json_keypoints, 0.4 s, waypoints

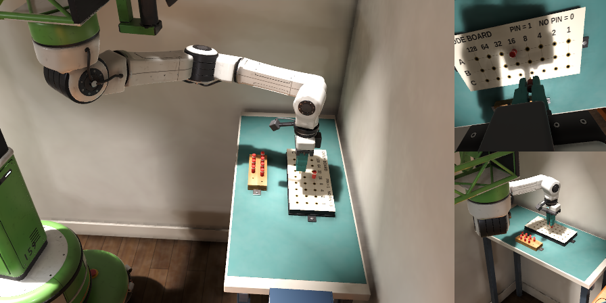R 857 214 916, -1 -1 -100, 14 -99 1, 11. Base. Camera 861 -804 1778, -17 76 -63, 98 21 -1
{"arm": {"points": [857.7, 214.7, 1035.7, 854.8, 229.2, 915.6, 859.0, 198.8, 915.8]}, "base": [0.0, 0.0, 0.000]}

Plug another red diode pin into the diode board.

{"arm": {"points": [903.6, 217.2, 1010.0, 902.2, 226.9, 890.0, 905.0, 207.1, 890.0]}}
